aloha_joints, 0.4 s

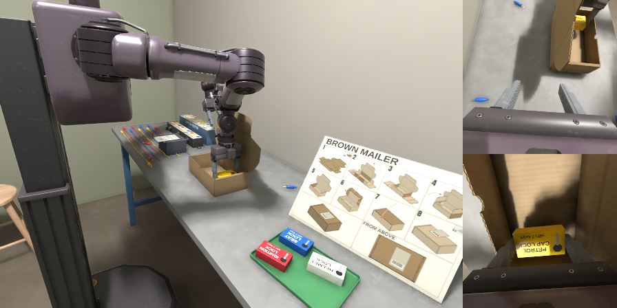R joints 87 18 -114 89 -69 -3 70, 460 -79 863, 0 -7 -100, 100 2 -1, 84. L joints 96 48 -114 72 -52 43 36, 580 224 983, 0 -61 -79, -100 -2 2, 68. Torso joints 788. Base. Camera 25 -813 1303, 49 79 -38, 86 -50 7
[1.678, 0.830, -1.996, 1.259, -0.899, 0.742, 0.637, 0.62, 1.524, 0.323, -1.982, 1.556, -1.206, -0.060, 1.213, 0.76, 0.788, 0.000, 0.000, 0.000]

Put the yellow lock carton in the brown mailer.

[1.678, 0.832, -1.996, 1.261, -0.899, 0.741, 0.637, 0.62, 1.457, 0.275, -2.017, 1.471, -1.168, -0.099, 1.188, 0.74, 0.788, 0.000, 0.000, 0.000]
